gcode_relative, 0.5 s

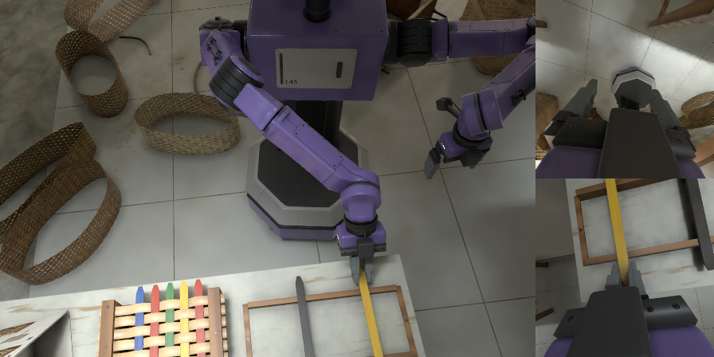R 629 111 828, 56 9 -82, 16 -99 0, 17. L 388 312 899, 0 0 -100, 30 -95 0, 94. Base. Camera 938 -30 1835, -47 -7 -88, -6 100 -5

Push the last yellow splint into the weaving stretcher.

T1 G91 G1 X-26.4 Y-60.3 Z50.2 A0.0 B0.0 C0.0 S0.0
